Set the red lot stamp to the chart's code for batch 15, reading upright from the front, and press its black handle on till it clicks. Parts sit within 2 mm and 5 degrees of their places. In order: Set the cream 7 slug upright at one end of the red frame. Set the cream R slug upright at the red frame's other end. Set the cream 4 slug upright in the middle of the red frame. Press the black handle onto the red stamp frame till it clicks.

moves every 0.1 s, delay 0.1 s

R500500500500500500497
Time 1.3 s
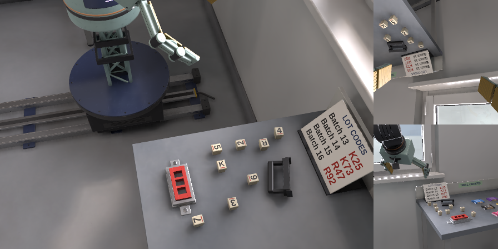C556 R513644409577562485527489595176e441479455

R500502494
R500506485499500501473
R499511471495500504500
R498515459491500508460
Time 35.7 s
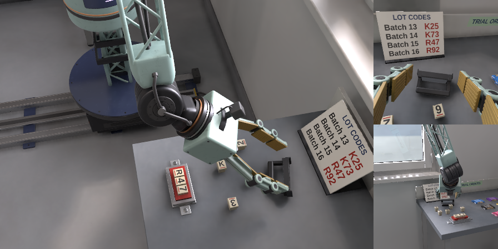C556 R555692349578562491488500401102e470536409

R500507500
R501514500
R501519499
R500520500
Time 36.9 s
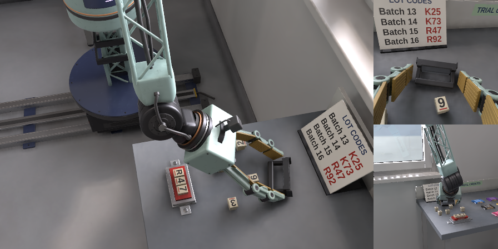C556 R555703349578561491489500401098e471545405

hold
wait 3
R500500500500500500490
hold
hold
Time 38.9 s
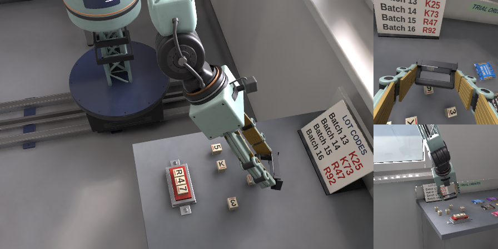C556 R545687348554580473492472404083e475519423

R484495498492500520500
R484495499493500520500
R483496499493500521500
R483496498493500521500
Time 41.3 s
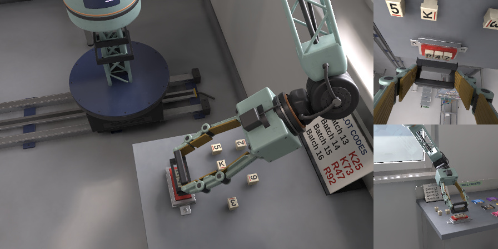C556 R504688344421558483521500402083e517555425

R499509500
hold
hold
hold
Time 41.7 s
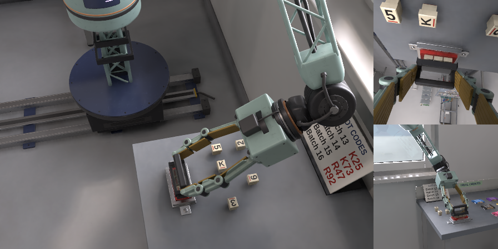C556 R504691344420557482522500402083e518560424

hold
R500501499500501499500
R500501499501501497500
R499503499
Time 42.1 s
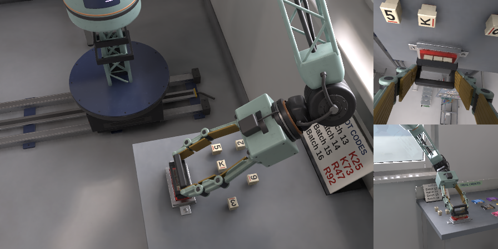C556 R504691344421558483521500402083e518559424

R499504500
R500506500
R500506500
R500505500
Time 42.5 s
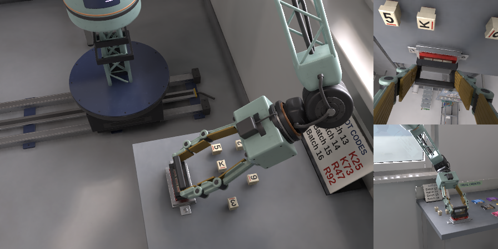C556 R503693344422560484521500402083e517559423

hold
hold
hold
R500503500
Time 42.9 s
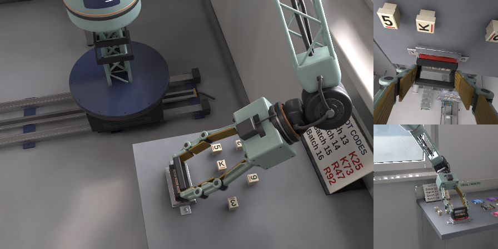C556 R503694344422560483521500402083e517560423

R500506500
R500509500
R500512500
R500515500
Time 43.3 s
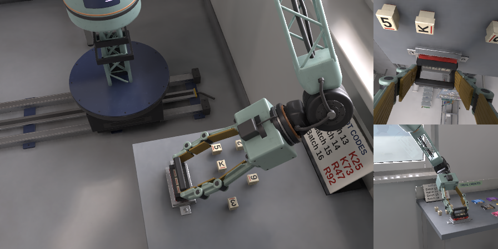C556 R504694344420558483521500402083e518562423

R499517500
hold
hold
R499513500
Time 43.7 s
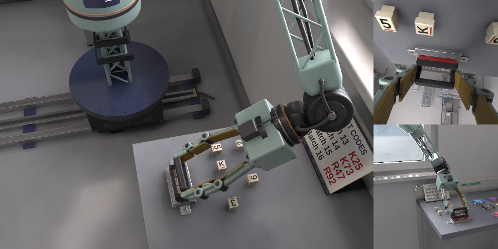C556 R504695344420558483521500402083e519563423

R499510500
R499506500
R499503500
R499500500
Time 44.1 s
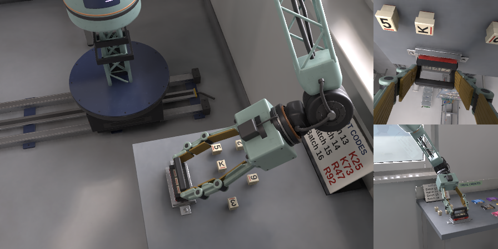C556 R504695344420558483521500402083e518562423

R500497500
R500497500
hold
hold
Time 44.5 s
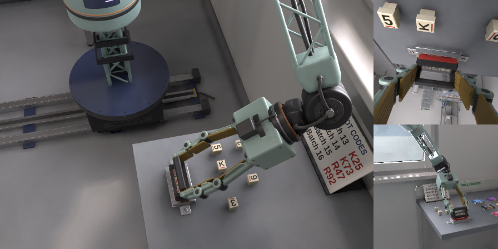C556 R503694344422560483521500402083e517560423

R501501500
R500503500500500500515
R500503500
hold
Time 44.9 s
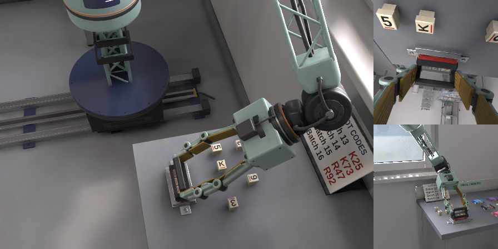C556 R503695344422560484521500402085e517561423

hold
R500499500
R502491500
R506480501
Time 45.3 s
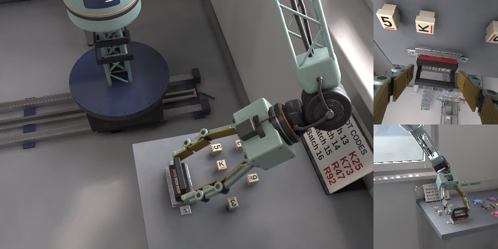C556 R503694344422560484521500402098e517561423

R515468503
R523462505
R529464506
R530470507
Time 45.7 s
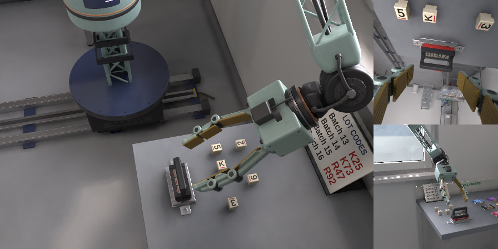C556 R511680345422560483521500402098e518553427

R525481505
R517489503
R508495501
R502499501
